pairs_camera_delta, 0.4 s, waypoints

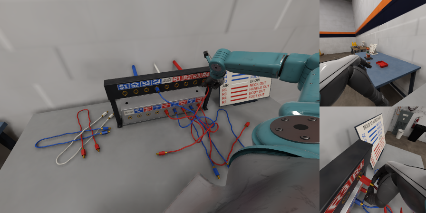R 253 -102 725, -38 41 83, 92 6 39, 5, tips 17 30 107, 19 56 109, 6 44 74. L -588 380 153, -30 9 95, 95 8 29, 72, tips 15 12 123, 16 -106 124, 6 -44 74. Base. Head -42 42. Camera 1449, 0 -74 -67

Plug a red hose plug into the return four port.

R: position x=+0 y=+0 z=+0 grip=-5 thumb thumb_x=+1 thumb_y=+12 thumb_z=-5 index index_x=+2 index_y=-12 index_z=-7 middle middle_x=+0 middle_y=+0 middle_z=-3 | L: position x=+0 y=+0 z=+0 thumb thumb_x=+0 thumb_y=+0 thumb_z=+0 index index_x=+0 index_y=+0 index_z=+0 middle middle_x=+0 middle_y=+0 middle_z=+0 | base forward=+0 left=+0 turn_left=+0.0 | head pan=+0.1 tilt=+0.0
